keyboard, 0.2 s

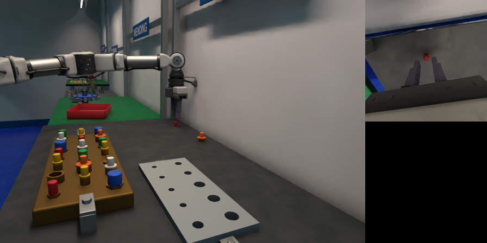R -22 203 998, 1 100 -1, 48 -1 -88, 27. Base. Camera 256, 1 23 97, 100 -3 0

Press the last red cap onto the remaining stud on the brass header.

> f6
